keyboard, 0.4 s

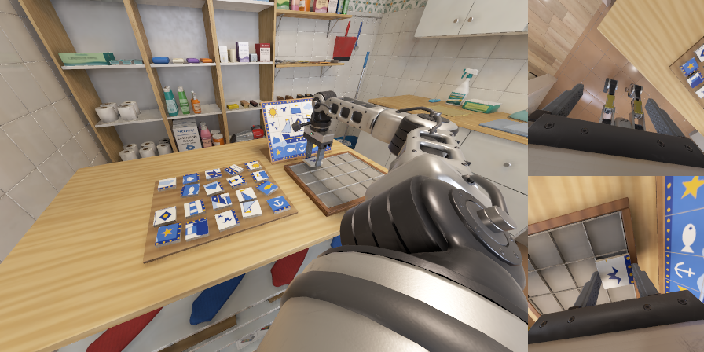R 191 342 592, 0 100 0, -38 0 93, 54. L -354 145 7, 0 100 0, 62 0 79, 110. Base. Head -52 36. Camera 391, 0 58 81, 100 0 0

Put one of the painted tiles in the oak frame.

R> d1 f14 s1 q1 x9
